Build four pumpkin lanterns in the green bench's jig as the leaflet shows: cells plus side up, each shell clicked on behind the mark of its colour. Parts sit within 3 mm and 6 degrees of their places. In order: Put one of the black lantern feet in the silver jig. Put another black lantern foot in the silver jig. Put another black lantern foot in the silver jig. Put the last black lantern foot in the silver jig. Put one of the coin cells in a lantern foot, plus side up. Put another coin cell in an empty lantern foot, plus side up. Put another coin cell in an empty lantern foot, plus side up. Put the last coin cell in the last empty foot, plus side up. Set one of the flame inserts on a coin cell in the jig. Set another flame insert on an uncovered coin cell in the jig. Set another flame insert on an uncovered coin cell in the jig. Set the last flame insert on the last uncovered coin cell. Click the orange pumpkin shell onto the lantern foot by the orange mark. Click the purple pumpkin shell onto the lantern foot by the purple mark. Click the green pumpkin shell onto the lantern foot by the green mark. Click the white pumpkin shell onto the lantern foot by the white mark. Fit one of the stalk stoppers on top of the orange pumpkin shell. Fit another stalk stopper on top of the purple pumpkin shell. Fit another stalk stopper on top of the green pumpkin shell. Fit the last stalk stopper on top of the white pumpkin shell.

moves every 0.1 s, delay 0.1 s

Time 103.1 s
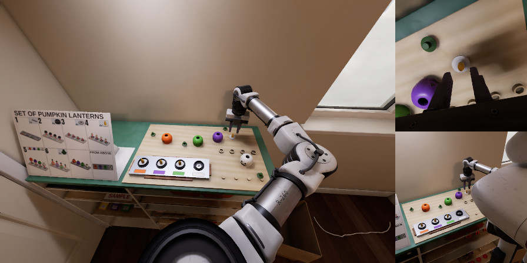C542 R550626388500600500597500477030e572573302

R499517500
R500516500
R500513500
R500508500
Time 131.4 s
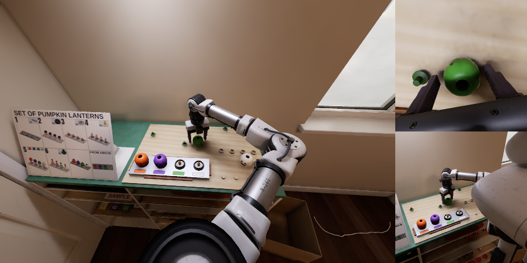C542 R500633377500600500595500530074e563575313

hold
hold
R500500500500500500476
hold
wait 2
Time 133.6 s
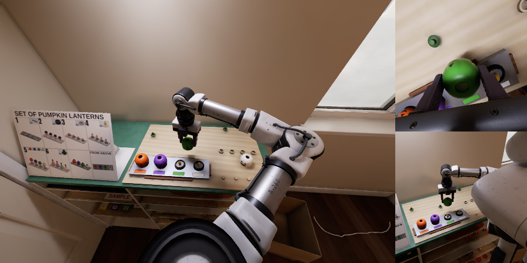C542 R489615354500600500593500464057e565566309

R486502472500519501500
R486504473500518501500
R488507476500516500500
R490510481499512500500
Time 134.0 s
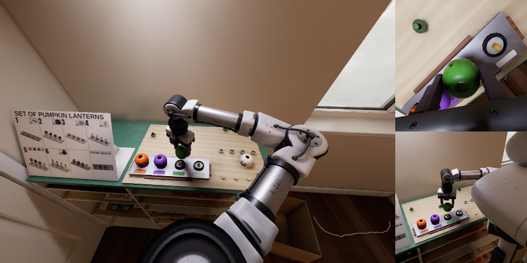C542 R482617342500600500579500439057e565563309

R494509488499507500500
R497505495
hold
hold
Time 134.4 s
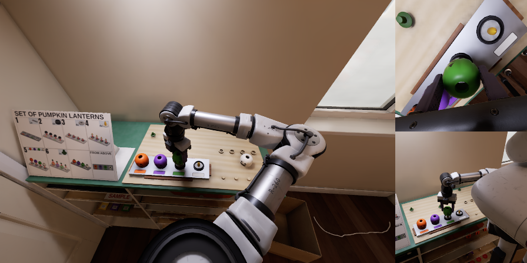C542 R481619338500600500575500434057e565564309

hold
R500505500500498500500
R500510501500497500500
R500513501
R500513500
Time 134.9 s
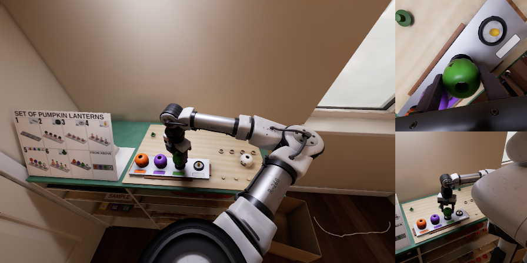C542 R481622339500600500577499436057e565565309

R500512499
R500511500
R500509500
R500509500
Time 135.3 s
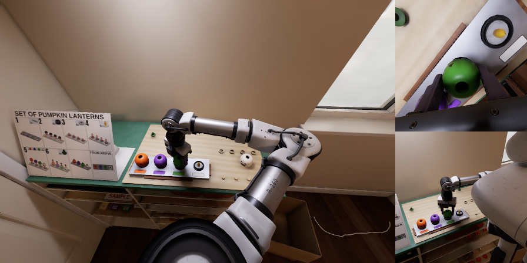C542 R481627339500600499577499436057e565568310

R500508500
R500511500
R500513500500500500500
R501514500
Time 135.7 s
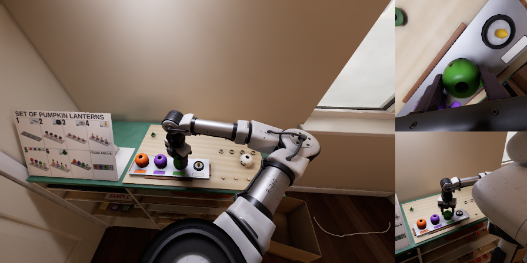C542 R480628339500600500577500436057e565568310

hold
R501513500
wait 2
R501508500
R501504500
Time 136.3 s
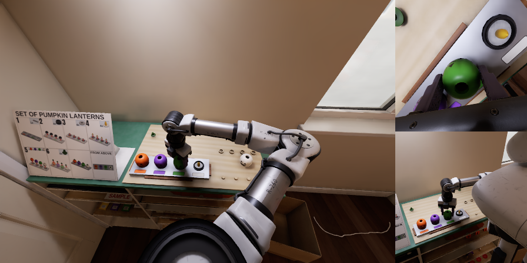C542 R481628339500600500577500436057e565569310

R500499500
R500496500
R500494500
R500494500
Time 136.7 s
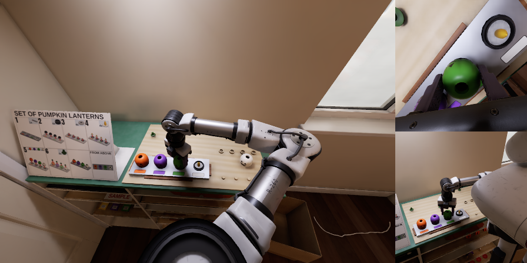C542 R481627339500600500577500436057e565567309

hold
hold
hold
R501503500
R501506500
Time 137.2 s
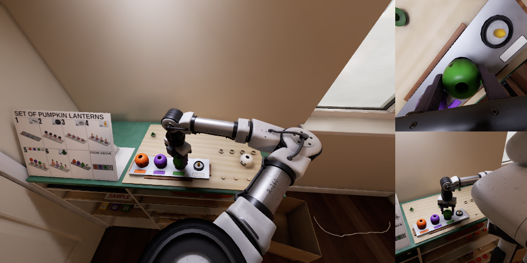C542 R481626339500600500577500436057e565567309

R500506500
R500506500500500500517
hold
R501506501
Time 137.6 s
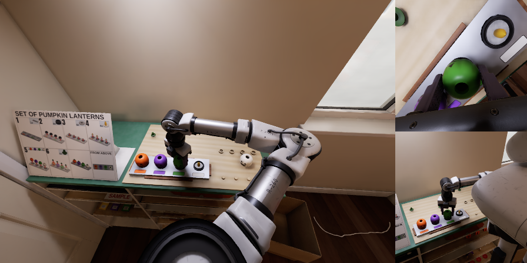C542 R481627339500600500577500436057e565568310

hold
hold
hold
R499498500
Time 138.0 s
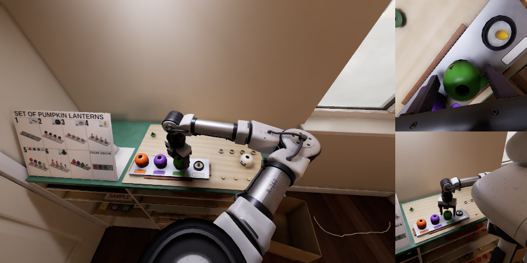C542 R481629339500600500577500436074e565568309

R500489500
R502479500
R509473501
R518474501
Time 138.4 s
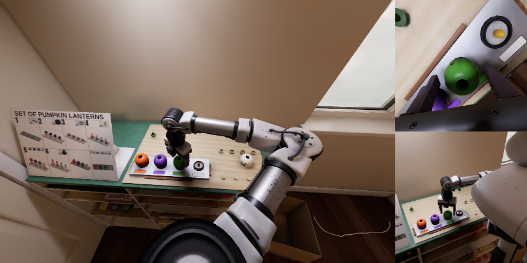C542 R481623339500600500577500436074e566565308

R530482502
R540490503
R547497503
R551499504
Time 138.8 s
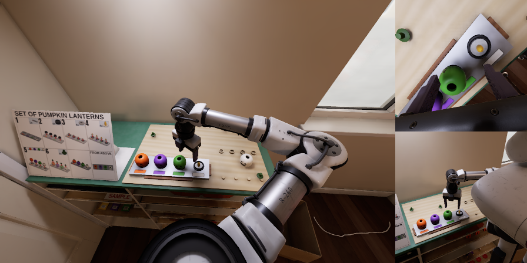C542 R492616340500600500577500436074e572563300

R554500504
R554500504
R554501504
R553501504
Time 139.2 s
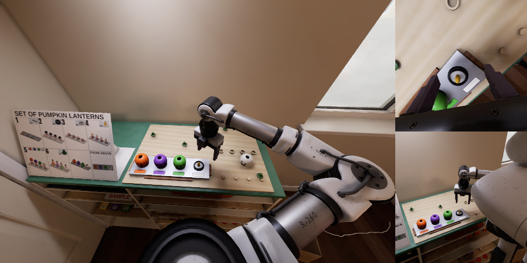C542 R516616342500600500577500436074e584567280

R554500504e510509470
R554500504
R554500504
R553501504
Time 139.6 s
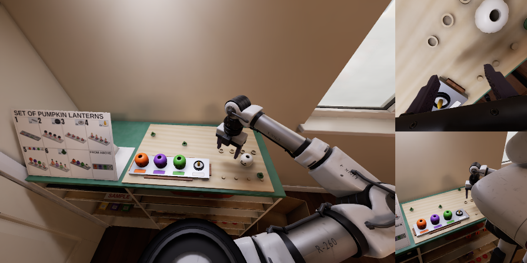C542 R536615344499600500577501436074e587569271

R548505503
R540510502
R526515502
R513516501
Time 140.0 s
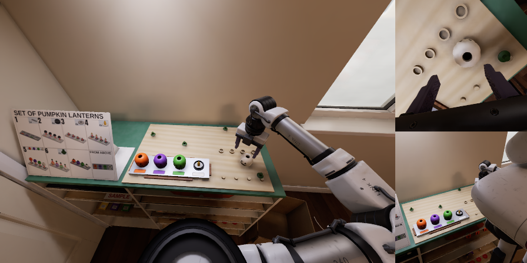C542 R556617345499600500577501436074e589571263

R504511501
R501504500
hold
hold
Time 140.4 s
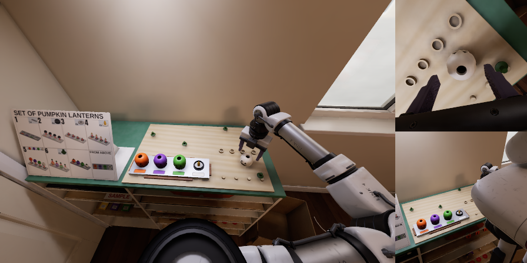C542 R559622346500600500577500436074e590573262

R501504501
R502508502
R502513502
R502516502
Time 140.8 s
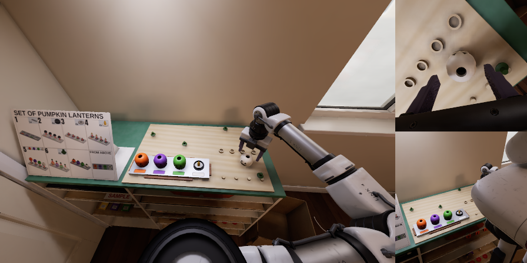C542 R559623346500600500577500436074e590574262

R501517501
R500516500
R500513500
R500510500
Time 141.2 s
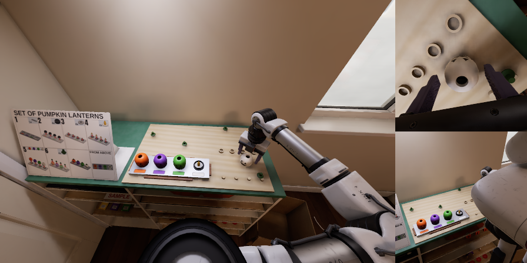C542 R560631346500600500577500436074e590577262

R500506500
R500503500
hold
hold
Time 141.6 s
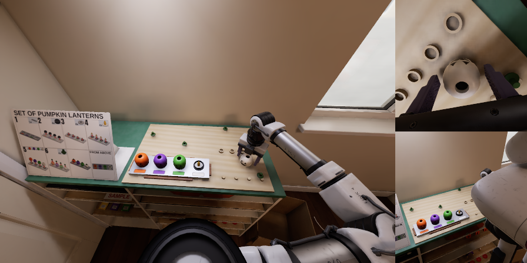C542 R560633346500600500577500436074e590578262

R500500500500500500476
hold
hold
hold
hold
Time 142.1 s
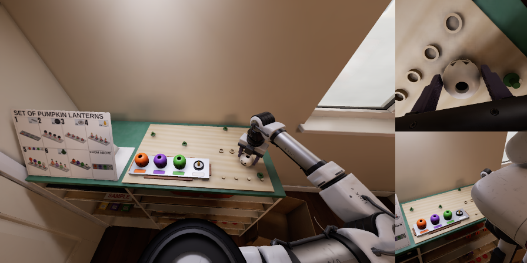C542 R560633346500600500577500436058e590578262

hold
R500498500499500500490
R499488500499498500490
R496477500500496500500
R490469498500493500500
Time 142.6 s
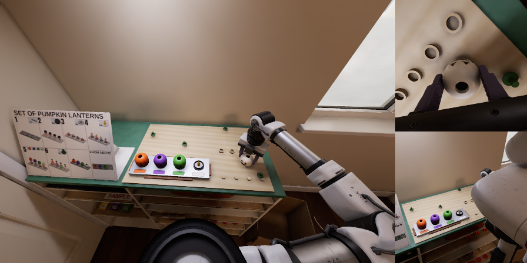C542 R560631346500600500578500437057e590577262

R484468497500490500500
R476472497500487500500
R469478497500486500500
R461485495500486500500
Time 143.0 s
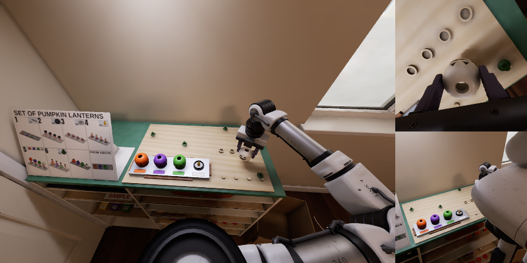C542 R554619345500600500585500448057e589571264

R456490494499485500500
R449495493499483501500e495501523
R446498493500482501500
R443501493500482501500
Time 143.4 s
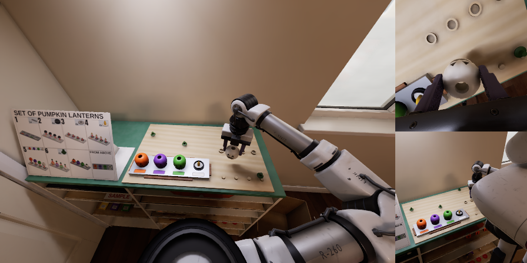C542 R536614343500600500595500468057e587569271

R443501493500481500500
R445503493500482500500
R450506493500483501500
R463510494499488501500
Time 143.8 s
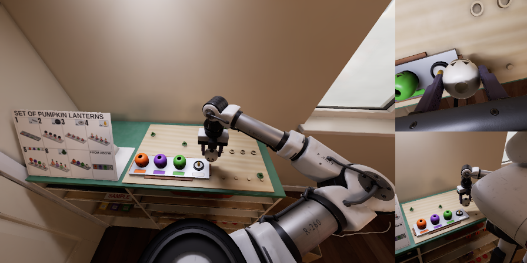C542 R513615339501600500600499494057e582568284

R477511496500493500500
R490508499500497500500
hold
hold
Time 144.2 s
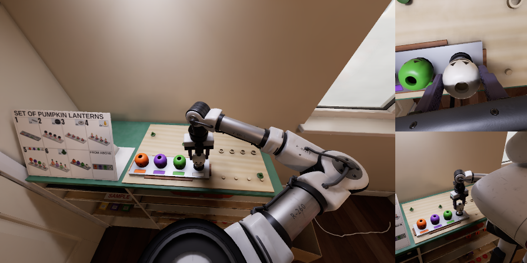C542 R502619338500600500600500506057e578570292

hold
R500504500
R501509499
R501513499
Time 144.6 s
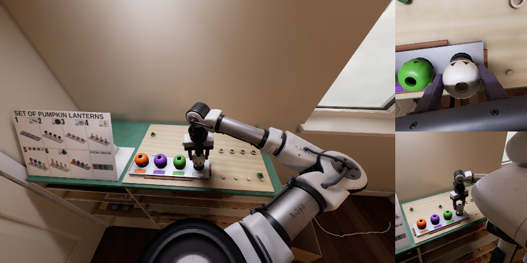C542 R502620338500600500600500506057e578570292

R501514500
R500513500
R500511500
R500509500
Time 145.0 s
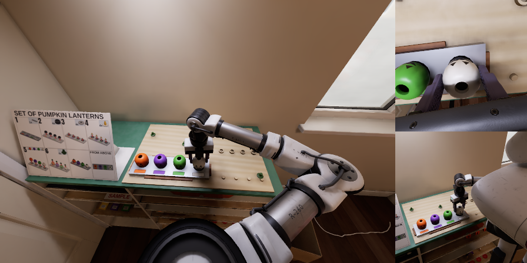C542 R502626337500600500600500506057e579573292

R500508500
R500508500
R500511500
R500513500
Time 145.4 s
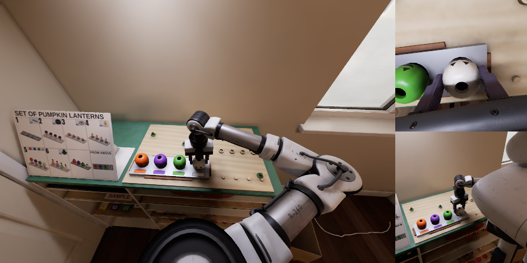C542 R502628338500600500600500506057e579574292

R501514500
hold
R500510500
hold
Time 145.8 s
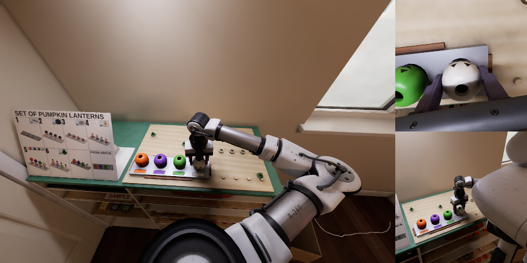C542 R502629338500600500600500507057e579575292

hold
R500505500
R500501500
R500498500
R500495500
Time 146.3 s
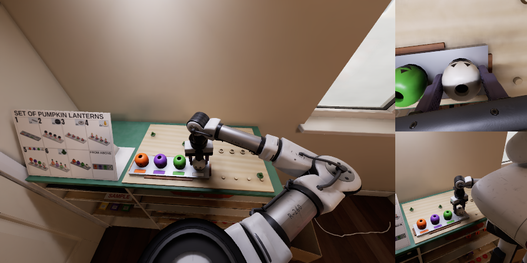C543 R502628337500600500600500506057e579574292

R500494500
R500495500
hold
hold
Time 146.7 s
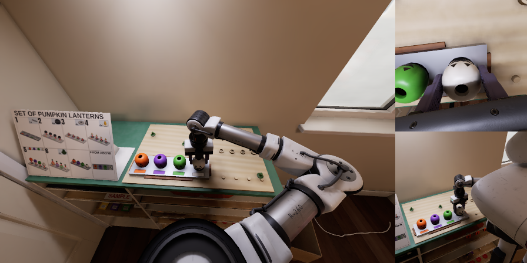C542 R502627337500600500600500506057e579573292

hold
R500503500
R500506500
R500506500
R500504500500500500517
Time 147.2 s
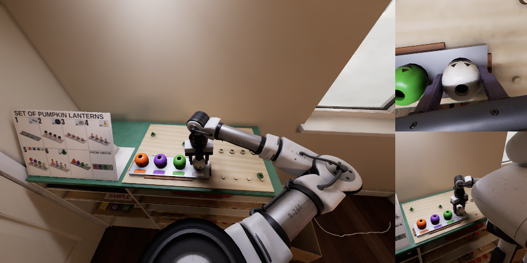C542 R502628337500600500600500506057e579574292

R500502500
hold
hold
hold
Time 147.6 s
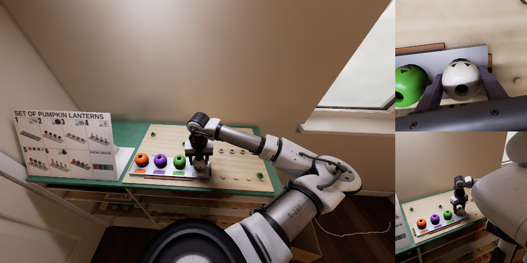C542 R502629338500600500600500506064e579574292

hold
R500498500
R501489501
R503478504500500500460
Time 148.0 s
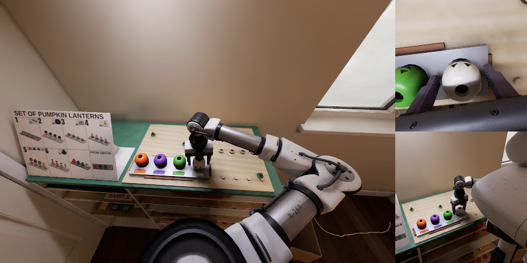C542 R502627338500600500600500506074e579574292

R506471510500501500460
R510472517500502500460
R516479526500504500500
R521487534500505500461
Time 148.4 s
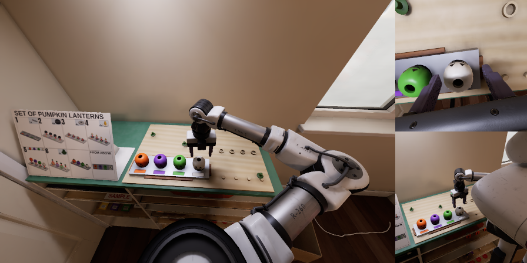C542 R505617343500600500600500504061e579569292

R525494541500506500500
R528499546500507500500
R531501549501507500500
R531501549501507499500
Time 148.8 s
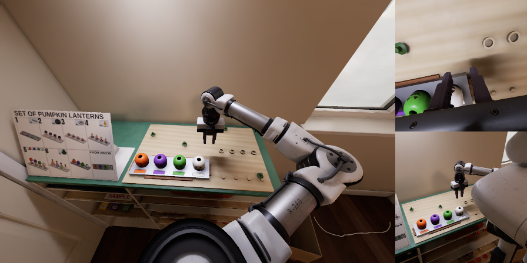C542 R515615360499600499600501495029e577568295

R531501549501507499500
R530500550501507499500
R531500550501507499500
R531501549501507499500
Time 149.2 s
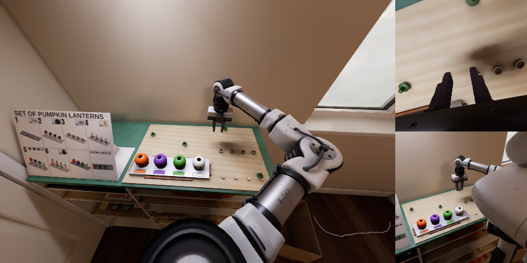C542 R528615381500600499599500485029e572567302

R529504546501507500500
R526508542501506500500
R520516533501505499500
R515523525501505499500
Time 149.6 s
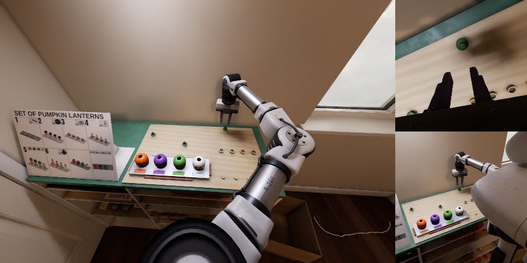C542 R539619400499600499597501476029e561569314

R509525515501504499500
R505523507
R501514502
hold
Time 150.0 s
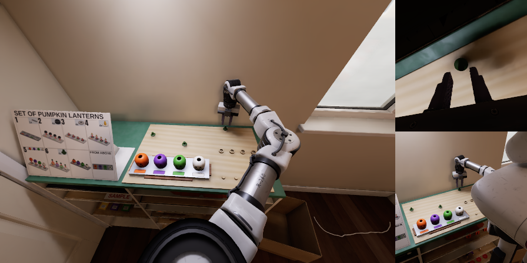C542 R542627404500600500596500472029e559572316

hold
R500505500
R500511500
R500515500
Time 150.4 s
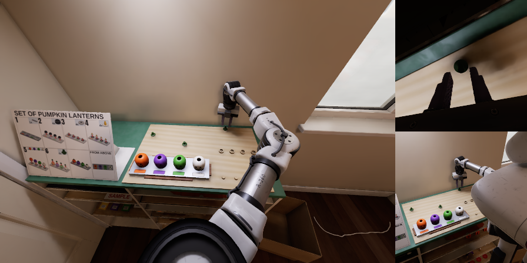C542 R542630404500600500596500472029e559574316

R500514500
R500511500
R500507500
hold
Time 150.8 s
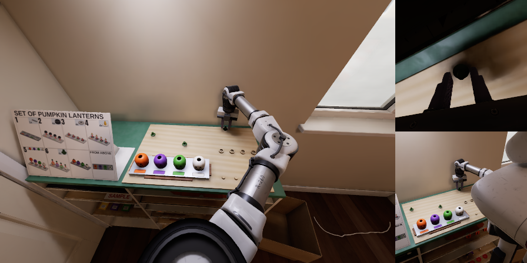C542 R542634404500600500596500472029e559576316

hold
R500500500500500500478
hold
hold
hold
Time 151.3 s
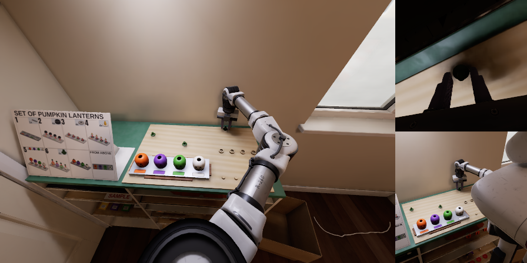C542 R542634404500600500596500472028e559576316

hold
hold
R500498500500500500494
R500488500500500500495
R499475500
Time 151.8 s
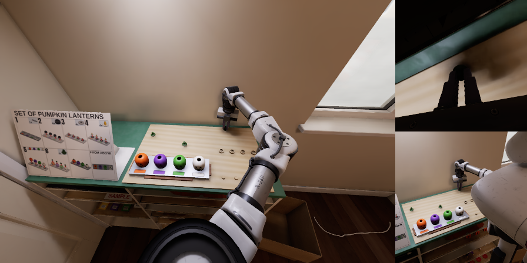C542 R542634404500600500596500472011e559575316

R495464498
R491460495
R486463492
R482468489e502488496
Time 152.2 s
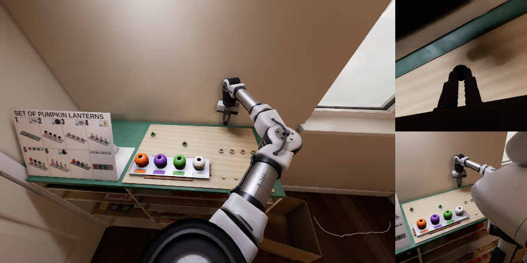C542 R539619403500600500596500472012e559568315

R476476485
R471482482
R464489479
R458494476
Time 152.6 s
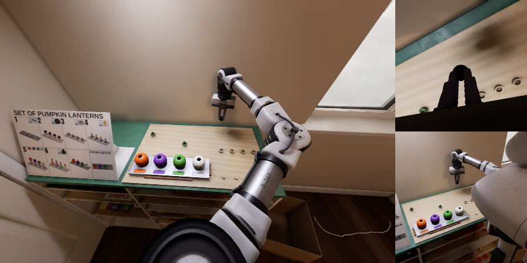C542 R531610397500600500596500472011e561565314

R454498473
R451499471
R450500470
R449500470
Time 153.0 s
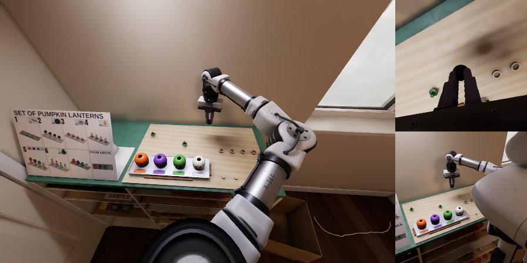C542 R513608386501600500596499472011e561563312

R449500470
R449500471500501501500
R449500471
R450500470
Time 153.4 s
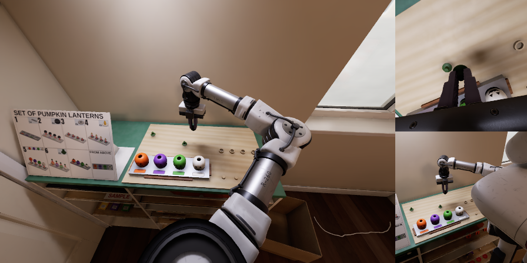C542 R492608374501600501596500472011e558562315

R450500470
R449500470
R449499470
R449499471
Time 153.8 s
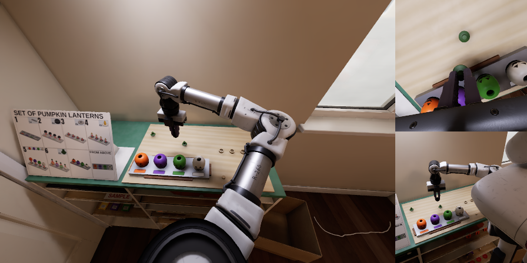C542 R471608361500600500596500471011e550560321

R450500471
R450501470
R452503471
R455506474
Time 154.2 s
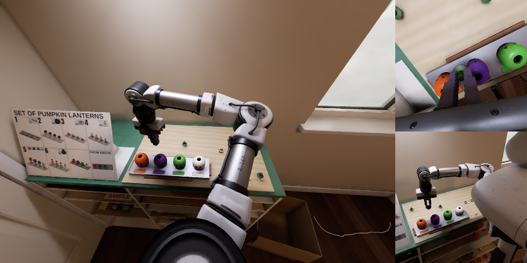C542 R448608347501600500596499471011e533557329

R467510480500499501500
R479511488
R491508495500500501500
R497503498
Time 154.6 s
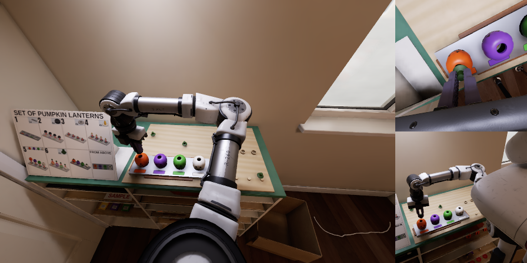C542 R436612339500600500596500472011e525558332

hold
hold
R500502500
R500505500
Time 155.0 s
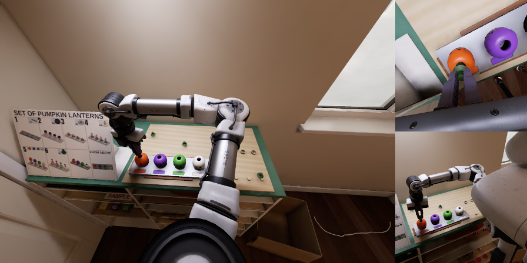C542 R436612339500600500596500472011e525558332

R501508500
R501508500
R500509500
R500509500
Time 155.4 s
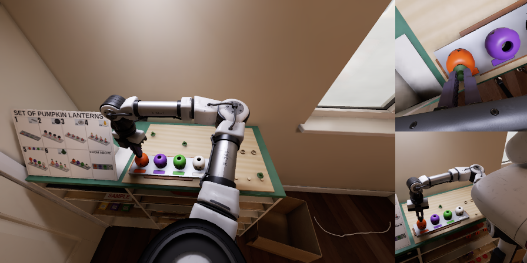C542 R436615339500600500596500472011e526559332

R500508500
R500505500
hold
R500501500
